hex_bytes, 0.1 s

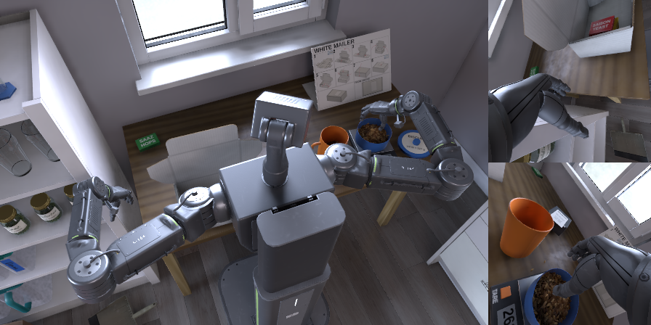R 434 1093 931, -7 100 6, -78 -9 62, 61, tips 12 2 105, 18 75 105, 3 76 105, -11 76 102, -23 75 92. L -446 1124 603, -16 97 -20, -44 -25 -86, 75, tips 12 5 105, 18 -83 106, 3 -83 105, -10 -83 102, -23 -83 88. Base. Camera 1261, -3 82 57, 100 3 0

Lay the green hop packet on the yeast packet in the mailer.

8008008008008008003F38008008008008008008008008008008008008008008007C570F7568688396CF134800800800800800800800800800800800800800800800800800800
